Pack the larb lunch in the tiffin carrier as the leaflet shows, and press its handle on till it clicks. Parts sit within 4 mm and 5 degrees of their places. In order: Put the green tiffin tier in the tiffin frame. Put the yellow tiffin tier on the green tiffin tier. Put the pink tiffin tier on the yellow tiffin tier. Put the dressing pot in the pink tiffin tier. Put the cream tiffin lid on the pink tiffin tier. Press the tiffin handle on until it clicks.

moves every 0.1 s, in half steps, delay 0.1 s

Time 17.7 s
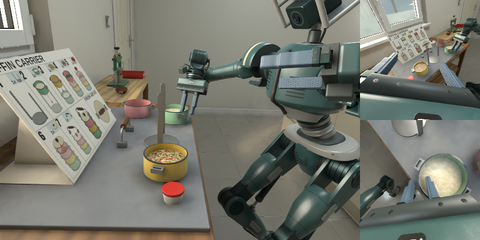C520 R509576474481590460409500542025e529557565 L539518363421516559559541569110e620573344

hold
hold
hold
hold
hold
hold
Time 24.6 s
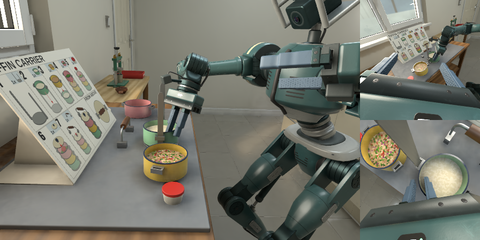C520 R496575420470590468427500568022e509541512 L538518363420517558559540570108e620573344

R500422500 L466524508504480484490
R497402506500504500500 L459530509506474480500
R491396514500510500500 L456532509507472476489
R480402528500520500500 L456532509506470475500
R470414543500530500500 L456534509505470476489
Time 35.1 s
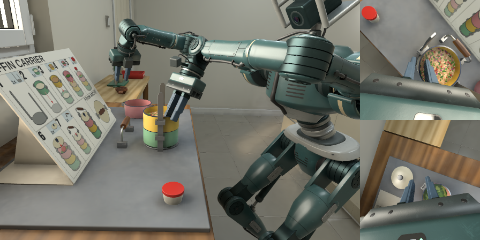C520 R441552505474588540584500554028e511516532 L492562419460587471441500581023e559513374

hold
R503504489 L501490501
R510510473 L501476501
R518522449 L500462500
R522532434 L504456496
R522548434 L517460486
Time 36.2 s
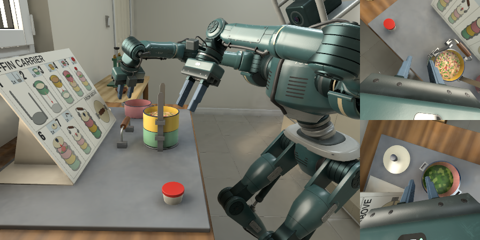C520 R447567488474588540584500554028e509523524 L504550408458587473444499583044e568508363

L535510404500508500500e576512429
L520512400500508500514
L500514397500508497500
L483516399500508497511
L466516405500508500500
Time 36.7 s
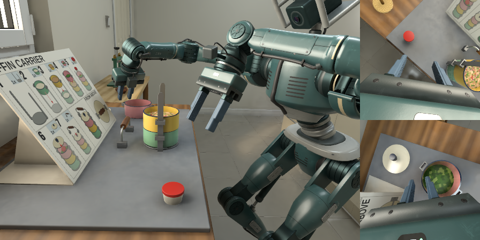C520 R447567488474588540584500554028e509523525 L509552382456587476451499587071e587513345

L454516410499508501500
L449512422499506501500
L448510436500506500500
L458506460
L472504477
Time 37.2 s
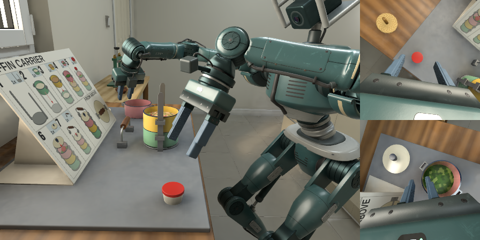C520 R447567488474588540584500554028e509523525 L497556361455587479457499590075e590518342

L487500490
L496500496
hold
hold
R503508500499498499500
R507518499
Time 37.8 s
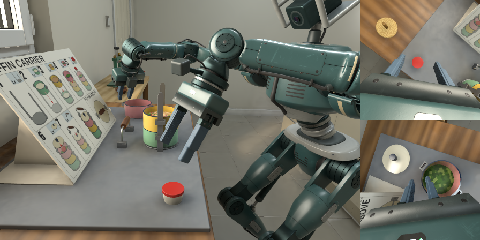C520 R447567488474588540584500554028e509523525 L495556359455587479457500590075e589519343

R507530499500498500500
R504536499
R501534501
R500524503
R500514500
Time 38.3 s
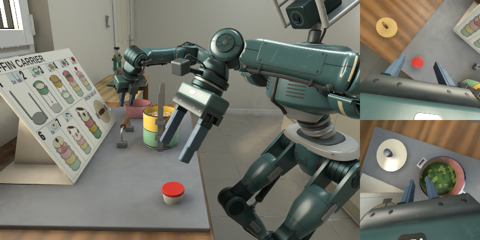C520 R448574488474588539583500556028e509526526 L495556359455587479457500590075e589519343

hold
hold
R500498500500500500472
hold
R500500500
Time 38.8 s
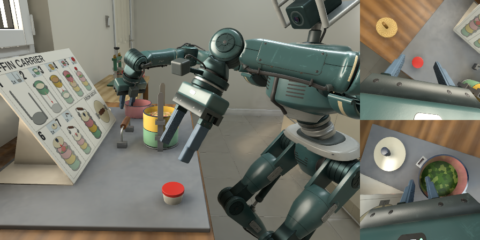C520 R448576488474588539583500556025e509527526 L495556359455587479457500590075e589519343

hold
hold
hold
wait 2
R500488500
R501472499
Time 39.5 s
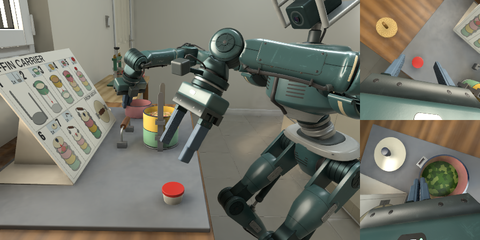C520 R448576488474588539583500556004e509527526 L495556359455587479457500590075e589519343

R506444492500492500500
R513426485500484500500
R520418475500474500500
R524424468501466499500
R530434462501462499500
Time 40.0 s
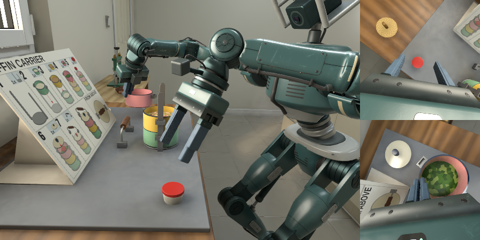C520 R450562485470588536577501564004e510521527 L495556359455587479457500590075e589519343

R533438459500462500500e510464510
R536440459500462500500
R539442457500462500500
R543446452500462500500
R547448451500462500500e510466499
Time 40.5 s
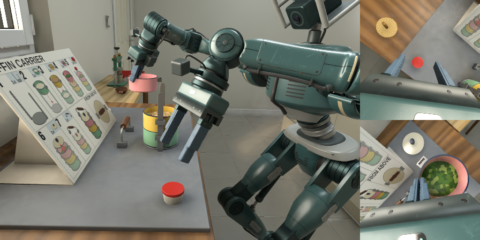C520 R459546475459588523550500586004e512512529 L495556359455587479457500590075e589519343

R549448450500462500500e513456496
R550450448500462500500e511462492
R552454444500462500500e509472486
R553456443500462500500
R553458443500462500500
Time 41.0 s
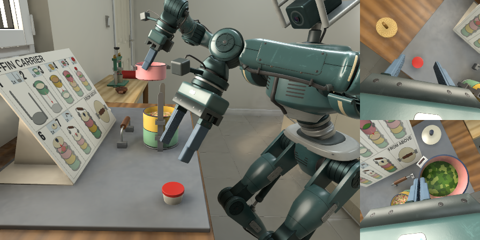C520 R472533461454588508518500598004e515504528 L495556359455587479457500590075e589519343

R557462441500462500500
R556468440500462500500
R556470440500462500500
R556474440500462500500
R557480441500462500500
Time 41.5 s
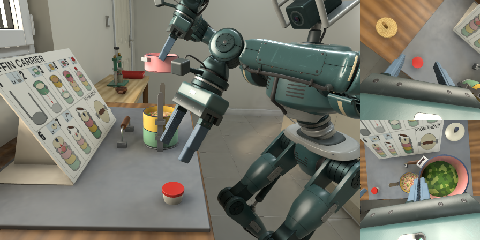C520 R486523446454588492483501599004e516499522 L495556359455587479457500590075e589519343

R556486443500464500500
R554492444500464500500
R553500445501462501500
R550506451500462500500
R543514458500466500500
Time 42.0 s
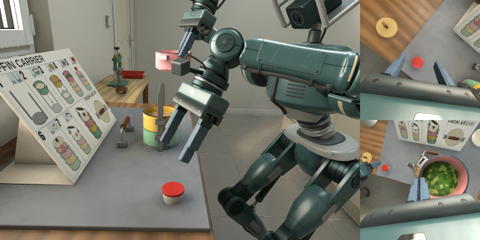C520 R501521431459588477452500587004e516498514 L495556359455587479457500590075e589519343

R536520465500470500500
R531532472500470500500
R527542476500470500500
R516558482500472500500
R506568486501476501500
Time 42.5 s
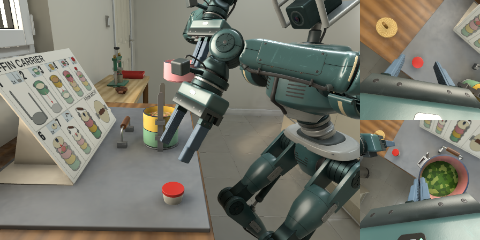C520 R511528422468588466428501569004e515503511 L495556359455587479457500590075e589519343

R501558493501484501500
R499536499500492500500
R497516500500496500500
R497508500
hold
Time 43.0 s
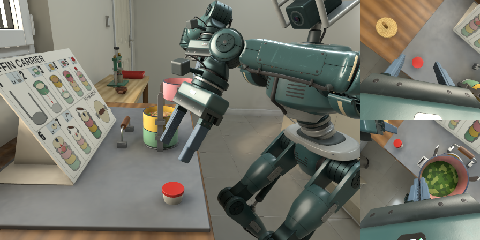C520 R511540420473588462419501559004e512510513 L495556359455587479457500590075e589519343

hold
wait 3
R489494503500498503500
R473490504
R452488505
R438490505500498500500
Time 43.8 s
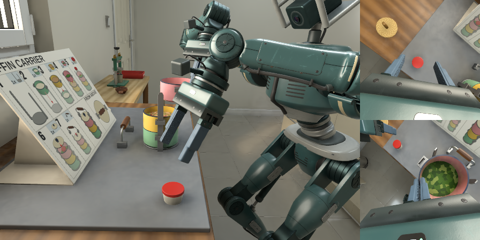C520 R509539420472588462419500558004e512510513 L495556359455587479457500590075e589519343

R443494505
R462498504
R482502501
R493508501
R499516501
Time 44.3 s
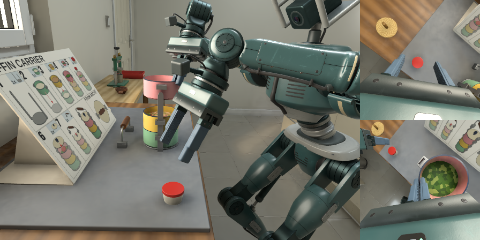C520 R497538421473588461418500558004e511512515 L495556359455587479457500590075e589519343

R501522501
R500516500
hold
hold
R503498500
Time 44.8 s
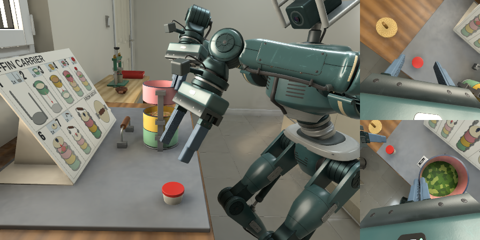C520 R497542421473588462418500558004e511514515 L495556359455587479457500590075e589519343

R503500500
R500510500
R500524500
R499534501
R499536501
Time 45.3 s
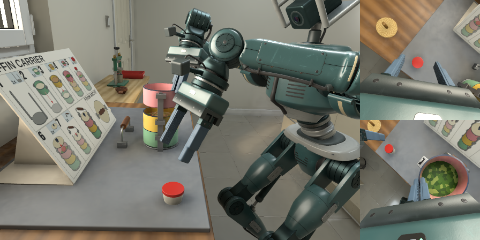C520 R497545421473588461418500558004e510515516 L495556359455587479457500590075e589519343

R500530500
R500520500500500500518
R500508500
hold
hold
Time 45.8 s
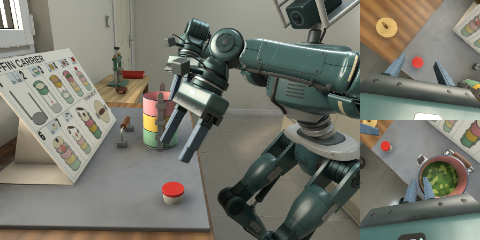C520 R497551421473588461418500558022e510518516 L495556359455587479457500590075e589519343

hold
hold
R500486500 L499512501
R500470500e504478499 L499528501
R497452503 L501552501
R490442507 L503566500
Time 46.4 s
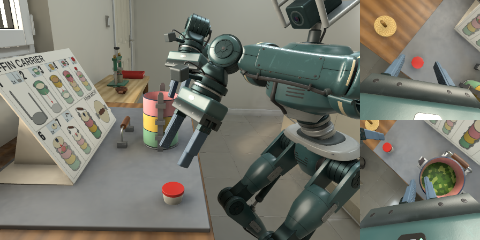C520 R497547421473588461418500558022e510516516 L495560360455587479457500590075e588520342

R473446521500504500500 L500558500e504516496
R453460538500510503504 L500540500
R430478560499516501500 L499518501
R417492573497522503504 L500508500
R411506581497526503500
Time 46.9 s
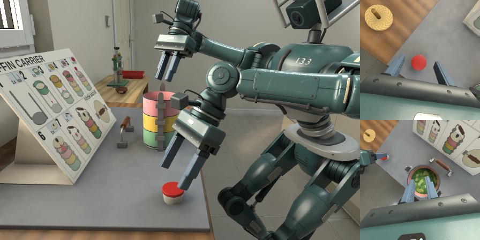C520 R485536431469588463423500564030e511512521 L495571360455587479457499590075e589524342

R414514584499526504504
R420520587500526503500
R423524590500526503503
R427526591497526503500
R428526592497526503504
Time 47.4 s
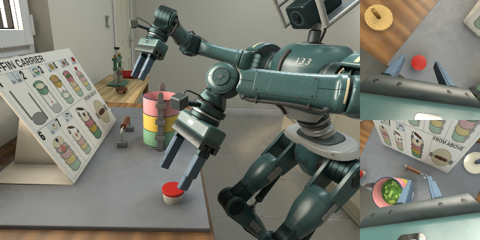C520 R464541453459586471441499580037e512516535 L495571360455587479457499590075e589524342

R432528594499526504500
R435528594499524504504e514512545
R438530597499524504500
R441530600499526504500
R445532601497526503500
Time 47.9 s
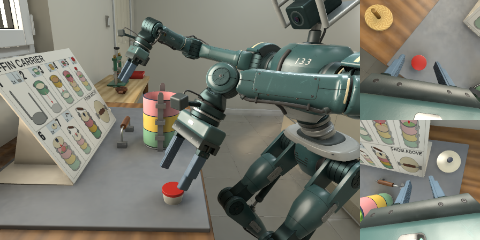C520 R446548478450584479460499592045e515521548 L495571360455587479457499590075e589524342

R449532603497526503500
R456530598500524503500
R464528589500520503500
R475520563499514501500
R485512542
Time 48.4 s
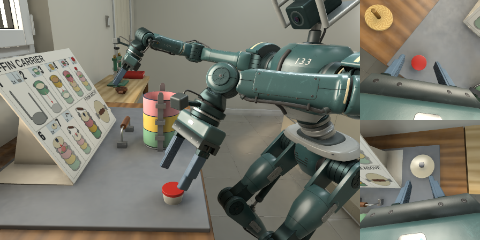C520 R434556502445583489480500598045e519526557 L495571360455587479457499590075e589524342

R493504518
hold
hold
R501500499
L500502500
